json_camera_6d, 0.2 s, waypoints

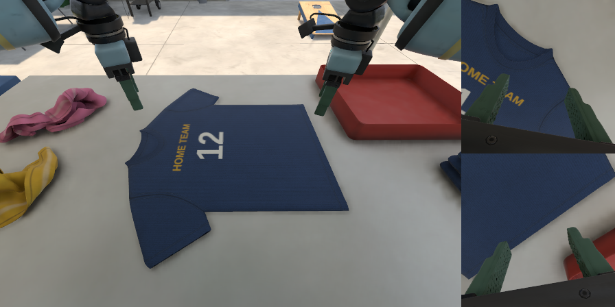R 217 -124 431, 0 64 77, 41 -70 59, 68. L -226 -136 432, 0 64 77, -43 -69 58, 67. Base. Head 0 50. Camera 363, 0 -64 -77
{"right": {"position": [0.217, -0.124, 0.431], "rotation": [-0.911, -0.317, 0.263, 0.411, -0.698, 0.586], "gripper": 0.068}, "left": {"position": [-0.226, -0.136, 0.432], "rotation": [-0.904, 0.329, -0.272, -0.427, -0.694, 0.579], "gripper": 0.067}, "base": [0.000, 0.000, 0.000], "head": [0.000, 0.873]}

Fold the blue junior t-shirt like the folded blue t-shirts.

{"right": {"position": [0.216, -0.126, 0.455], "rotation": [-0.962, -0.210, 0.173, 0.272, -0.737, 0.619], "gripper": 0.064}, "left": {"position": [-0.221, -0.133, 0.456], "rotation": [-0.955, 0.229, -0.188, -0.297, -0.733, 0.612], "gripper": 0.064}, "base": [0.000, 0.000, 0.000], "head": [0.000, 0.873]}
